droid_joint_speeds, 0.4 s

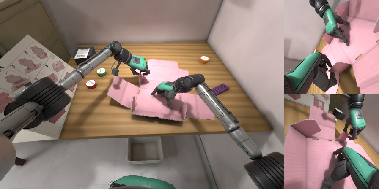R joints 36 19 -38 86 48 -65 -17, 518 -21 10, -7 7 -99, 63 78 1, 79, tips 14 -18 120, 15 108 123, 6 44 74, -10 40 66, -21 39 60. L joints 63 21 -52 51 87 -60 -86, 652 103 55, 35 -5 -94, -1 100 -5, 6, tips 18 -32 107, 18 -62 108, 6 -43 74, -10 -40 66, -21 -39 60. Torso joints 278. Base. Head 8 45. Camera 117 12 528, 63 10 -77, 15 -99 -1

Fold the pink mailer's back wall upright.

[0.00, 0.00, 0.00, 0.00, 0.00, 0.00, 0.00, 0.34, 0.000, 0.000, 0.000, -0.002, -0.002, 0.000, 0.000, 0.000, 0.000, 0.000, 0.000, 0.000, 0.000, 0.000, 0.000, -0.02, -0.02, 0.01, -0.04, 0.00, 0.02, -0.04, 0.97, 0.000, 0.010, 0.000, 0.000, 0.014, 0.000, 0.000, 0.000, 0.000, 0.000, 0.000, 0.000, 0.000, 0.000, 0.000, 0.000, 0.000, 0.000, 0.000, 0.00, 0.00]
